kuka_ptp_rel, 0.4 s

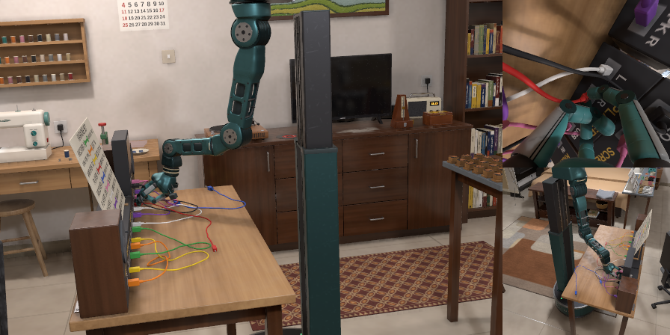R joints 29 7 79 6 -76 -36, 504 -176 39, 78 7 -62, 62 5 78, 20, tips 0 30 105, 9 5 148, -13 7 149. Torso joints 792. Base. Camera 185 1848 628, -4 -97 -23, -100 6 -5

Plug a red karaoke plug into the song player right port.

PTP_REL {A1 0.53, A2 -0.85, A3 1.20, A4 0.13, A5 -0.33, A6 -0.52}
GRIP(5.7)
SET_thumb({thumb_x 0.0, thumb_y 0.1, thumb_z 2.1})
SET_base({forward -0.1, left -0.2, turn_left 0.05})
